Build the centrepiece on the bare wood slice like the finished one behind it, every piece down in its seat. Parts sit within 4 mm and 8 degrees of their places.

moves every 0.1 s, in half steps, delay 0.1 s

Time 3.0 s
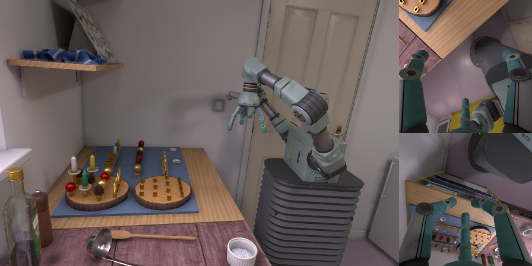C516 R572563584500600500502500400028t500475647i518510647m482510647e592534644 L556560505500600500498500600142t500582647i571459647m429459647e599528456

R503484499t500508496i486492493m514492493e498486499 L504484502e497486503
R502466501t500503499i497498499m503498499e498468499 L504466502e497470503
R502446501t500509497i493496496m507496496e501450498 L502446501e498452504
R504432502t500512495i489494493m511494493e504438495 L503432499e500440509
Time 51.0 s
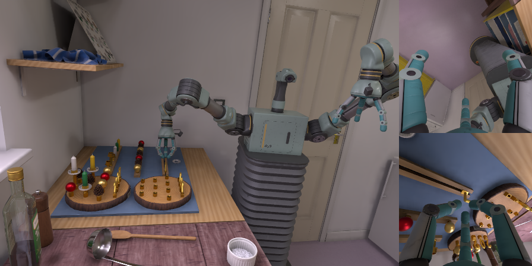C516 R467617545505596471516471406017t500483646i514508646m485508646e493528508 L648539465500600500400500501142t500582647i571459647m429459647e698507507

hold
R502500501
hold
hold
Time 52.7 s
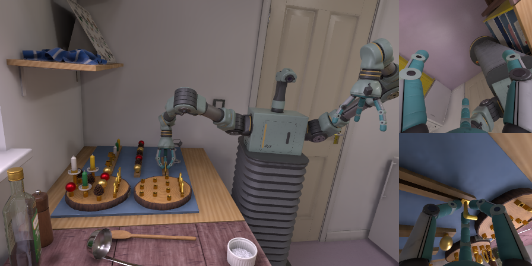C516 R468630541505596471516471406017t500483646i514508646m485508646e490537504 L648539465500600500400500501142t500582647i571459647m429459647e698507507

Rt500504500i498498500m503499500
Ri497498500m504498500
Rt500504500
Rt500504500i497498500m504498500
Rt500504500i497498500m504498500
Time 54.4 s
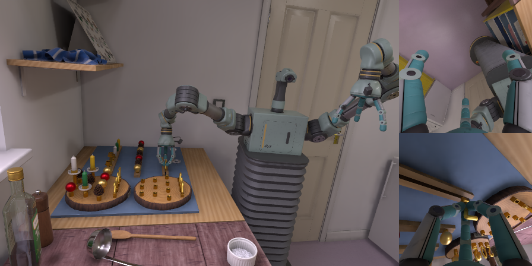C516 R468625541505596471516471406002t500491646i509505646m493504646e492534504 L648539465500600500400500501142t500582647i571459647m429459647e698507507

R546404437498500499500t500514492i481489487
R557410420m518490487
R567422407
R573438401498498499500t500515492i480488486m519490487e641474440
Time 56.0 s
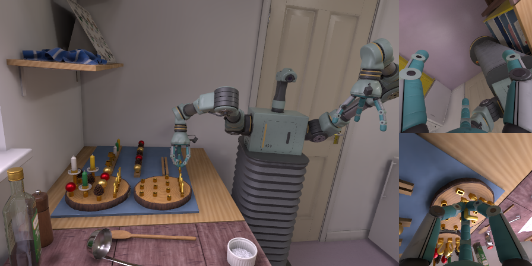C516 R488613511506595470517469406002t500492646i509505646m493504646e529531482 L648539465500600500400500501142t500582647i571459647m429459647e698506507

hold
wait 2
R501506503500502500500
R498514504
R498526504499504497500
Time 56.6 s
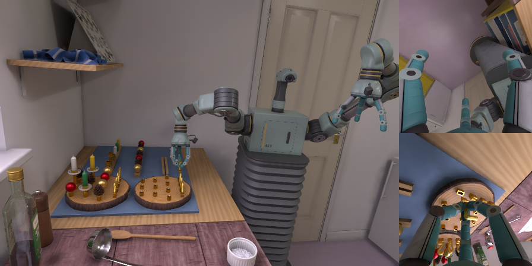C516 R488614511505595470517469406002t500492646i509505646m493504646e529532482 L648539465500600500400500501142t500582647i571459647m429459647e698506507

R498534504499504497500
R501534503
R501528503
hold
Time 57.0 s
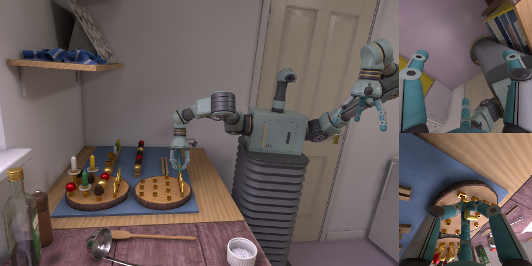C516 R487619511506595470514469406002t500492646i509505646m493504646e526536481 L648539465500600500400500501142t500582647i571459647m429459647e698506507

hold
hold
hold
R501504503t501512493i483489488m516491489
R501508503t500504498i494496497m506497497
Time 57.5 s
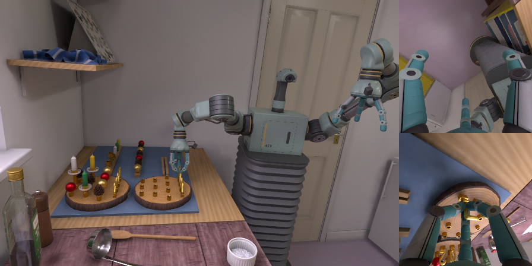C516 R487621511506595470514469406002t500492646i509505646m493504646e526538480 L648539465500600500400500501142t500582647i571459647m429459647e698506507

R501510503t500499500i501500500m499500500
R501508503t500498500i502501500m498501500
Rt500497500i502502500m498502500
Rt500497500i503502500m497502500
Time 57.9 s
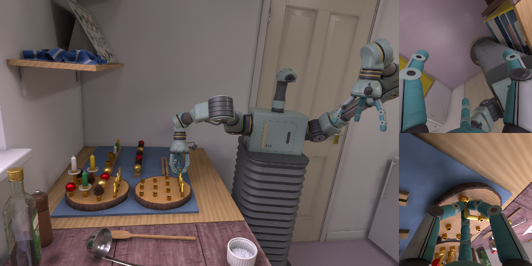C516 R487623511506595469514469406006t500489646i511506646m491505646e525539480 L648539465500600500400500501142t500582647i571459647m429459647e698506507

R501488507t500488500i510506500m489506500
R500472511t500480500i517510500m482510500
R499450517
R495434522500502500500t500490500
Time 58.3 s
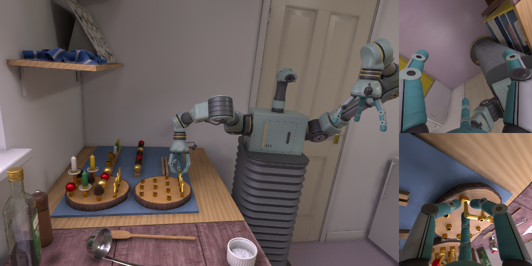C516 R487622511506595470514469406028t500477646i520511646m482511646e525538480 L648539465500600500400500501142t500582647i571459647m429459647e698506507

R483426523503504499500
R466426522507508499500
R434436525512514499500e486476518
R404448529518520499500
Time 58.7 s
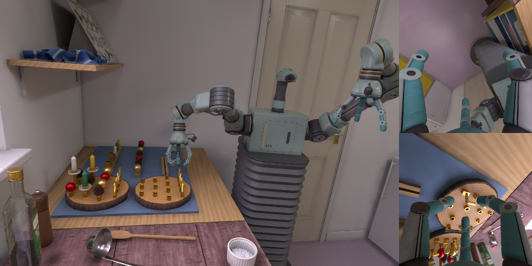C516 R485611514506595470512470405049t500467646i529516646m472516646e525530484 L648539465500600500400500501142t500582647i571459647m429459647e698506507

R379462536521526498500
R366476541525530498500
R360490543524532500500
R360502543524532500500
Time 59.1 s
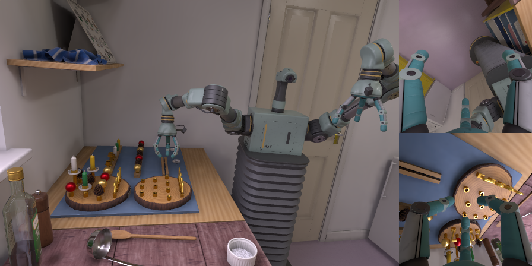C516 R468605520504598480500480402050t500467646i529517646m472516646e517532487 L648539465500600500400500501142t500582647i571459647m429459647e698507507

R362514544523532503500
R368526542523530503500
R385542537520526504500
R408554529515522505500
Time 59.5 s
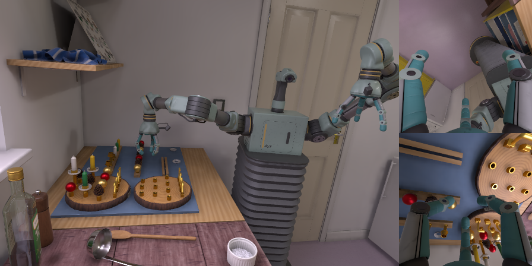C516 R446607527502600493483493402050t500467646i529517646m472516646e502543491 L648539465500600500400500501142t500582647i571459647m429459647e698507507

R443556520509514504500
R471548511e481550503
R490534507
R499520502
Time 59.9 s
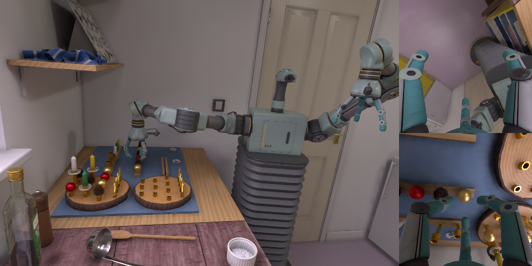C516 R434615531501600500474500404050t500467646i529517646m472516646e493556494 L648539465500600500400500501142t500582647i571459647m429459647e698507507

R503510503
hold
R501502503
hold
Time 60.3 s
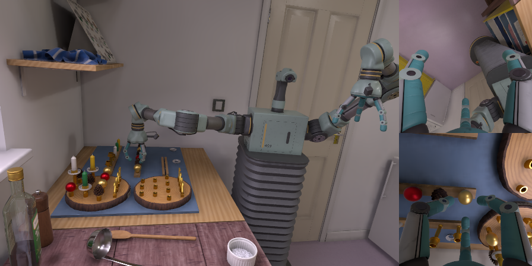C516 R434618531500600500473500404050t500467646i529517646m472516646e493557494 L648539465500600500400500501142t500582647i571459647m429459647e699506507

hold
hold
hold
R504502502
R503510503
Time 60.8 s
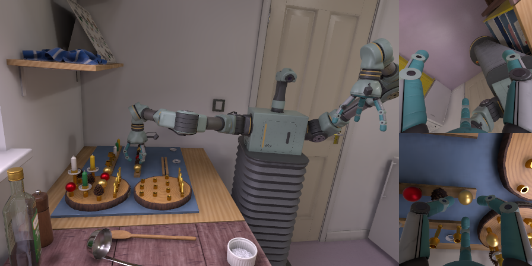C516 R434619531500600500473500404050t500467646i529517646m472516646e493558494 L648539465500600500400500501142t500582647i571459647m429459647e699506507

R503524503
R503536503
R502542501
R504544502
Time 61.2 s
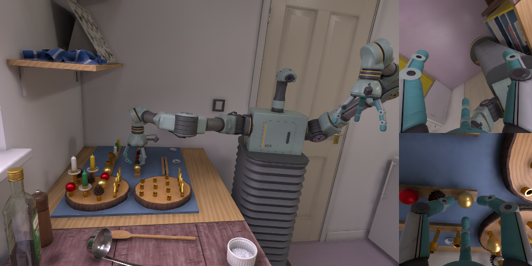C516 R434623531500600500473500404050t500467646i529517646m472516646e492560494 L648539465500600500400500501142t500582647i571459647m429459647e699506507

R501536503
R503526503
hold
hold
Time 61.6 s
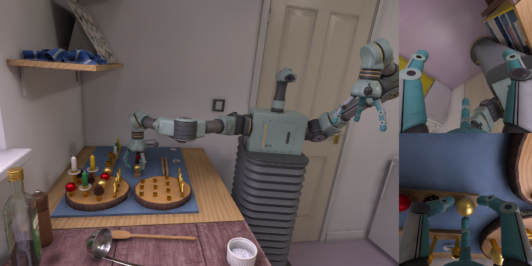C516 R434629531500600500473500404050t500467646i529517646m472516646e492565493 L648539465500600500400500501142t500582647i571459647m429459647e699506507

R502500501500500500500
hold
hold
hold
Rt500503500i497499500m503499500
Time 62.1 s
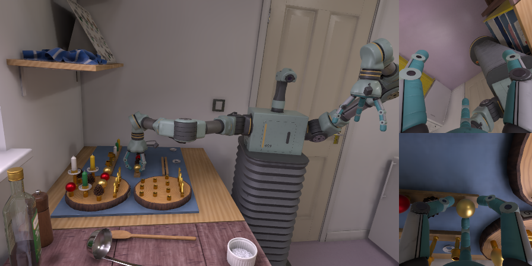C516 R434630531500600500473500404050t500467646i529517646m472516646e492566493 L648539465500600500400500501142t500582647i571459647m429459647e699506507

Rt500504500i497498500m503498500
Rt500504500i497498500m503498500
Rt500504500i497498500m503498500
Rt500504500i497498500m503498500
Rt500504500i497498500m503498500
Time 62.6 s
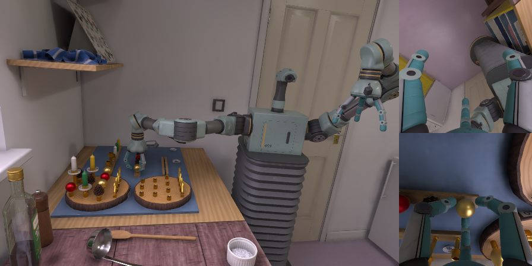C516 R434630531500600500473500404041t500472646i526515646m475514646e492566493 L648539465500600500400500501142t500582647i571459647m429459647e699506507

Rt500504500i497498500m503498500
Rt500499500i497498500m503498500
Rt500501500i499500500m501500500
Rt500508497i491495496m509495496
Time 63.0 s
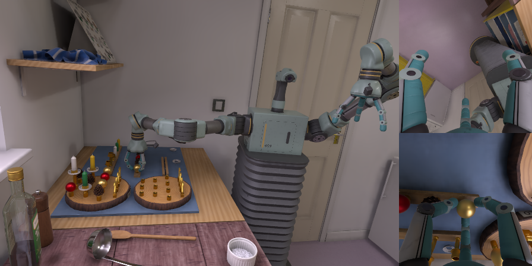C516 R434630531500600500473500404036t500475647i523513646m478513646e492566493 L648539465500600500400500501142t500582647i571459647m429459647e699506507

Rt500516493i482490491m518490491
Rt500520491i477486487m523487487
R503494503t500518492
R503486503
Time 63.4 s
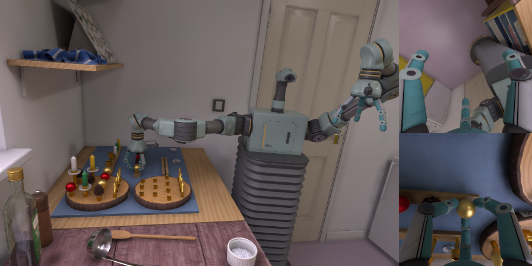C516 R434630531500600500473500404032t500477646i522513646m479512646e492566493 L648539465500600500400500501142t500582647i571459647m429459647e699506507

R504474502
R504458500
R509442495
R526426476
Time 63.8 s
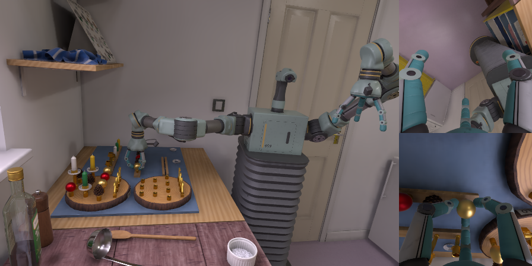C516 R434627531500600500473500404032t500477646i522512646m480512645e492564493 L648539465500600500400500501142t500582647i571459647m429459647e699506507

R546418455
R570418431
R583424417
R593434408
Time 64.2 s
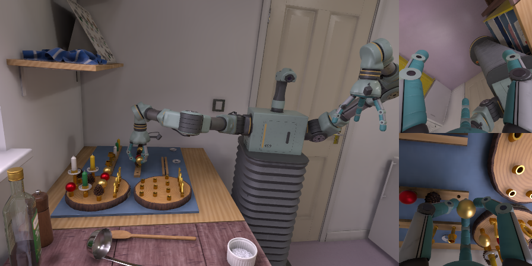C516 R439616525500600500473500404032t500477646i522512645m480512645e499556489 L648539465500600500400500501142t500582647i571459647m429459647e699506507

R598444403
R599454402
R601460401e624482457
R602468399
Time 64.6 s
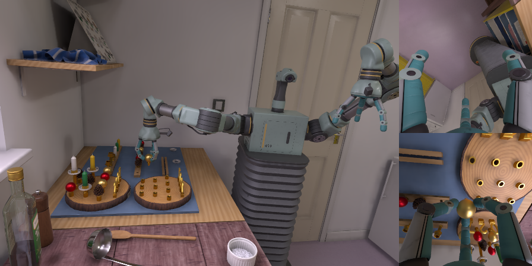C516 R454606510500600500473500404032t500477646i522512645m480512645e517551480 L648539465500600500400500501142t500582647i571459647m429459647e698506507

R603474397
R601488401
R593502408
R572524431
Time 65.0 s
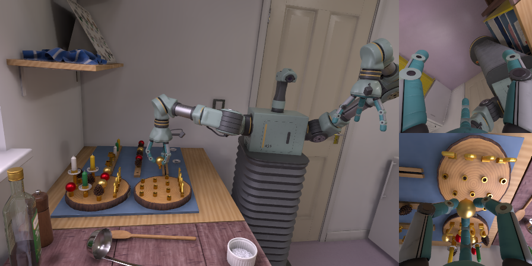C516 R469602493500600500473500404032t500477646i522512645m480512645e536550474 L648539465500600500400500501142t500582647i571459647m429459647e698506507

R547540453
R523546477
R510544491
R503532499
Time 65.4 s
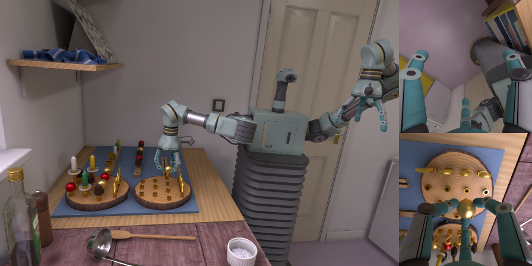C516 R478607483500600500473500404032t500477646i522512645m480512645e546557471 L648539465500600500400500501142t500582647i571459647m429459647e698506507

R501522503
R501512503
R501506503
hold
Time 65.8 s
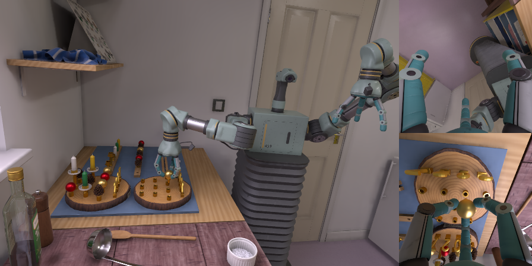C516 R479612483500600500473500404032t500477646i522512645m480512645e547561470 L648539465500600500400500501142t500582647i571459647m429459647e698506507

R501500503
hold
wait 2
R501506503
R501516503
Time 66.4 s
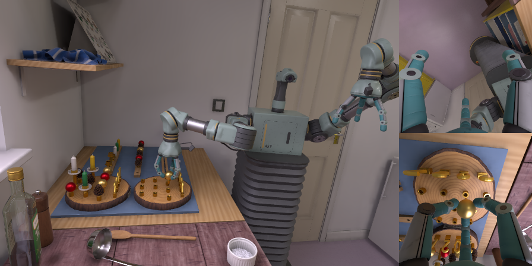C516 R479613483500600500473500404032t500477646i522512645m480512645e547562470 L648539465500600500400500501142t500582647i571459647m429459647e698506507

R500530504499500502500
R500538504
R500536504
R500528504
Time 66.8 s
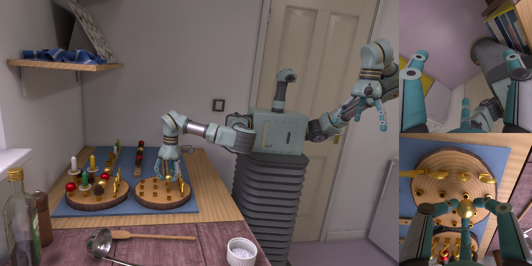C516 R479617483500600500473500404032t500477646i522512645m480512645e547565470 L648539465500600500400500501142t500582647i571459647m429459647e698506507

R501516503
hold
hold
hold
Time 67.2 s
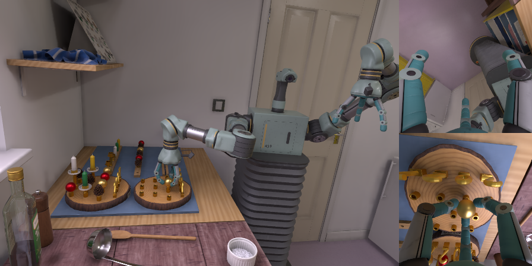C516 R479621483499600500473500404032t500477646i522512645m480512645e547569470 L648539465500600500400500501142t500582647i571459647m429459647e698506507

R501498503
hold
Rt500513495i483490492m516490492
R501502503t500505498i494496498m506496498
R501508503t500499500i501500500m499500500
R501510503t500498500i502501500m498501500
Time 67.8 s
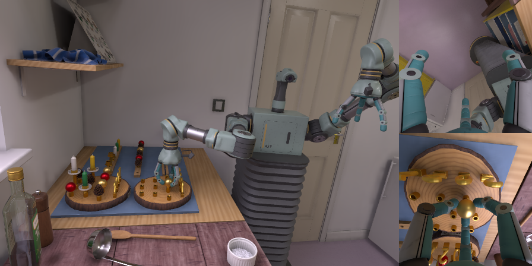C516 R479621483499600500473500404033t500476646i522513646m479512646e547569470 L648539465500600500400500501142t500582647i571459647m429459647e698506507

R501508503t500497500i502501500m498502500
Rt500496500i503502500m497502500
Rt500494500i505503500m495503500
R501488503i503502500
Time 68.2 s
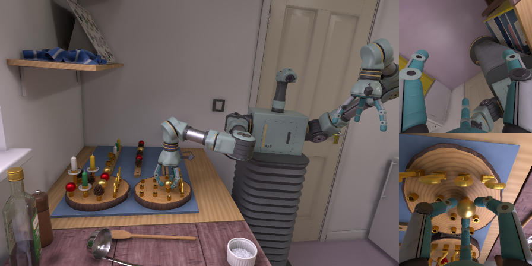C516 R479623483499600500473500404040t500473646i525514646m476514646e547571470 L648539465500600500400500501142t500582647i571459647m429459647e698506507

R499474502t500497500
R499452502t500498500
R497436507m499501501
R485430524i501500501e484432506
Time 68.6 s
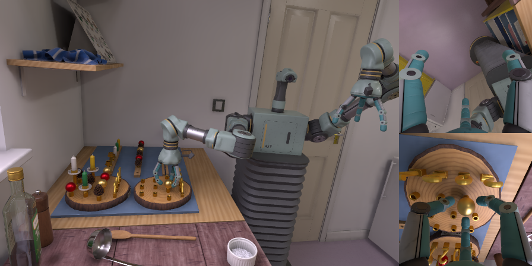C516 R479620483499600500473500404048t500468646i528516646m472516646e547569470 L648539465500600500400500501142t500582647i571459647m429459647e698506507

R466434546
R445446574
R430458594
R419468608
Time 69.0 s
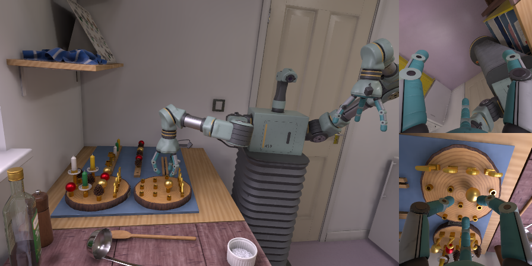C516 R475610488499600500473499404050t500467646i529516647m472517647e542558471 L648539465500600500400500501142t500582647i571459647m429459647e698506507

R415476613
R414484615
R414490615
R415496618502500501500
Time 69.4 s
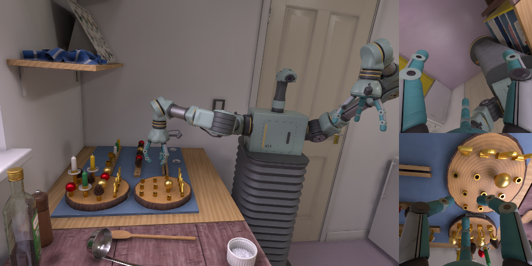C516 R462606505500600499473499404050t500467646i529516647m472517647e525551476 L648539465500600500400500501142t500582647i571459647m429459647e698506507

R415498618
R415504618
R414508615
R416516616500500500500e394502576
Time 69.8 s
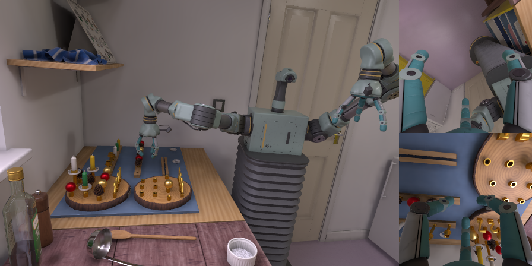C516 R448606524500600500473500404050t500467646i529516647m472517647e507548486 L648539465500600500400500501142t500582647i571459647m429459647e698506507

R418524610e400510578
R431536596e414520571
R446544577
R466544551
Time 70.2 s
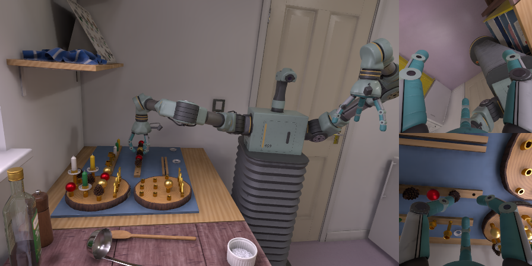C516 R435610541500600500473500404050t500467646i529516647m472517647e490549499 L648539465500600500400500501142t500582647i571459647m429459647e699506507

R483538528
R495528511
R501518503
R503510503
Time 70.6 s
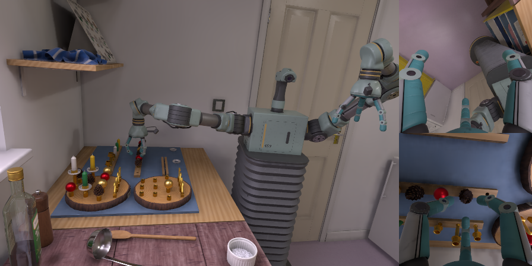C516 R431617547500600500474500404050t500467646i529516647m472517647e485553503 L648539465500600500400500501142t500582647i571459647m429459647e699507507

hold
R501502503
hold
hold
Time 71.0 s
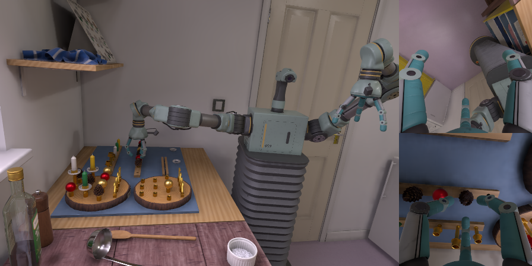C516 R431618548500600500473500404050t500467646i529516647m472517647e484555503 L648539465500600500400500501142t500582647i571459647m429459647e699507507

hold
R504502502
R504510502
R504524502
R504536502
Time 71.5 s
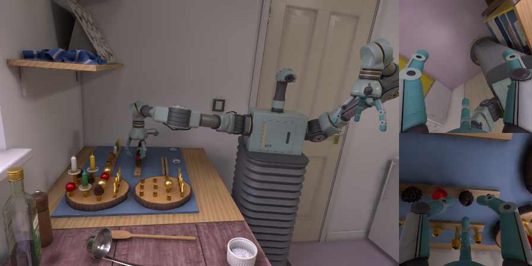C516 R431619547500600500473500404050t500467646i529516647m472517647e484555503 L648539465500600500400500501142t500582647i571459647m429459647e698507507

R501544503
R501544503
R501536503
R504524502
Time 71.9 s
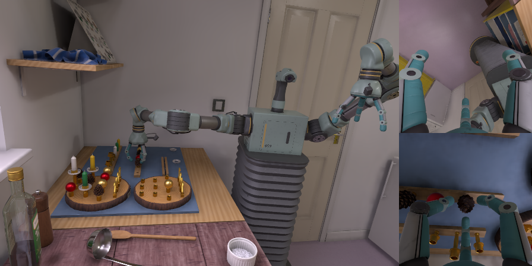C516 R431626547500600500473500404050t500467646i529516647m472517647e484560503 L648539465500600500400500501142t500582647i571459647m429459647e698507507

R504514502
hold
hold
hold
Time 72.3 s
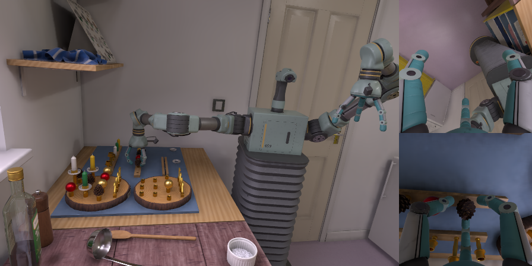C516 R431630547500600500473500404050t500467646i529516647m472517647e484562502 L648539465500600500400500501142t500582647i571459647m429459647e699507507

hold
R501496503t500504501i495498500m505497500
hold
Rt500505500i495497499m505497499
Rt500506500i495497500m505497500
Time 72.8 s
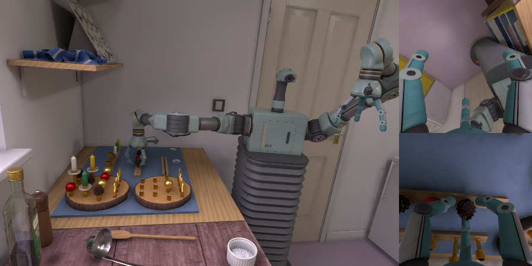C516 R431630547500600500473500404042t500470647i525515647m475515647e484562502 L648539465500600500400500501142t500582647i571459647m429459647e699507507

Rt500506500i495497500m504497500
Rt500505500i496498500m504497500
Rt500504498i495497498m504497498
Rt500511495i486492493m514492493
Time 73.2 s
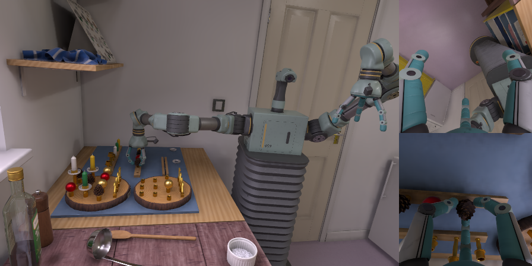C516 R431630547500600500473500404035t500475647i522513647m478513647e484562502 L648539465500600500400500501142t500582647i571459647m429459647e698507507

Rt500517492i478487488m522488488
Rt500514494i482490491m518490491
R502492501
R502482501
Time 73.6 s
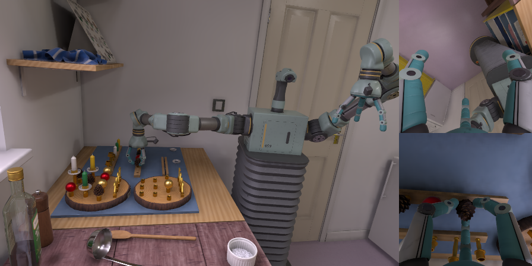C516 R431630547500600500473500404032t500477646i521512646m479512646e484562502 L648539465500600500400500501142t500582647i571459647m429459647e698507507

R502468501
R503454499
R512442488
R525434468500502500500
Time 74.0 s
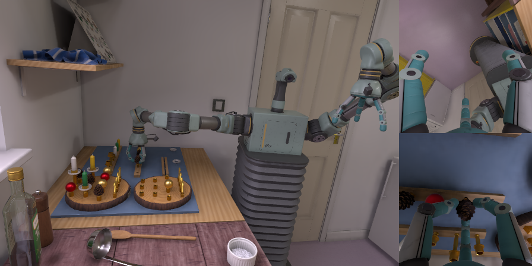C516 R431625547500600500473500404032t500476646i521512646m479512646e484560502 L648539465500600500400500501142t500582647i571459647m429459647e698507507

R543432443500504500500
R558434419
R568440401500506500500
R574448393
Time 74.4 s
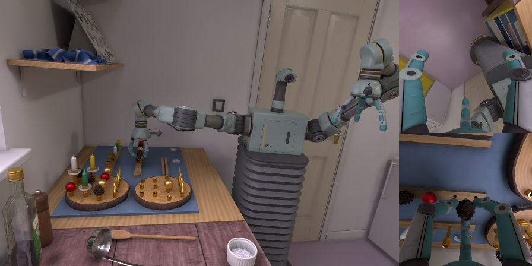C516 R437615538500600500472500404032t500476646i521512646m479512646e491554496 L648539465500600500400500501142t500582647i571459647m429459647e699507507

R577454392500506500500
R577460390498506499500t500513495i483489492m518491492
R577464390498506499500
R578468388499506497500e608494449
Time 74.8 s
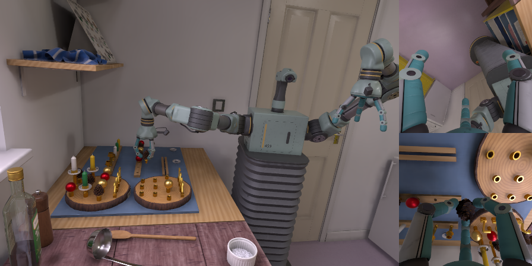C516 R448608520499600500469500405032t500476646i521512646m480512646e506551485 L648539465500600500400500501142t500582647i571459647m429459647e698506507

R579470386498506499500e607496456
R579472386500506500500
R579476386500506500500
R580480384500506500500
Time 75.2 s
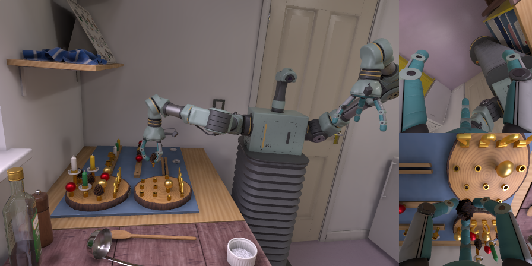C516 R460604501499600500466500406032t500476646i521512646m480512646e523550477 L648539465500600500400500501142t500582647i571459647m429459647e698506507

R580486384498506499500
R580490384498506499500
R577498390498506499500
R572506396
